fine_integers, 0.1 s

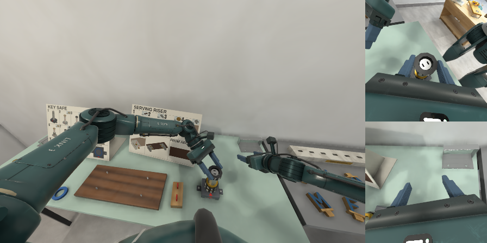R 529 -245 913, 72 24 -65, 34 -94 3, 78. L 400 -75 947, -49 -64 -59, -80 60 1, 54. Base. Camera 115 13 1402, 79 12 -60, 15 -99 0
52948,-24498,91299,-27081,-4950,-12530,7844,40046,-7489,94661,10107,-20137,5005,5439,0,0,0

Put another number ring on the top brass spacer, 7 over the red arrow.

52950,-24492,91289,-27080,-4951,-12528,7844,40052,-7503,92021,10122,-20126,5004,4444,-11,14,0
